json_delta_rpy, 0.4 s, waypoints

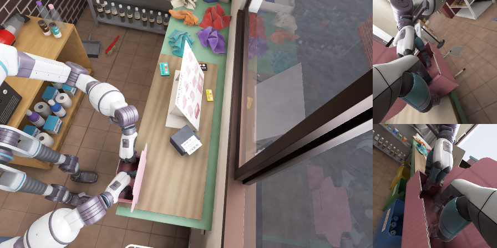R 551 -17 864, 30 19 -93, 36 89 30, 32, tips 20 31 153, 30 83 155, 6 84 155. L 534 105 864, 27 -7 -96, -4 100 -8, 0, tips 20 -45 152, 25 -69 153, 9 -56 74. Base. Camera 734 -186 1949, 3 44 -90, 98 14 11

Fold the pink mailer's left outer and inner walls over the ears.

{"right": {"position": {"x": 7.7, "y": -17.3, "z": 12.6}, "rotation": {"roll": 0.6, "pitch": 0.1, "yaw": -0.1}, "grip": 0.37, "thumb": {"thumb_x": 3.5, "thumb_y": -8.3, "thumb_z": 2.2}, "index": {"index_x": 0.0, "index_y": 0.2, "index_z": 0.0}, "middle": {"middle_x": 0.0, "middle_y": -0.4, "middle_z": -0.7}}, "left": {"position": {"x": 1.5, "y": 0.1, "z": -3.5}, "rotation": {"roll": 0.5, "pitch": 0.7, "yaw": -0.2}, "thumb": {"thumb_x": 2.5, "thumb_y": -14.7, "thumb_z": -4.8}, "index": {"index_x": 2.0, "index_y": 11.9, "index_z": -3.5}, "middle": {"middle_x": -0.2, "middle_y": -0.1, "middle_z": 5.0}}}
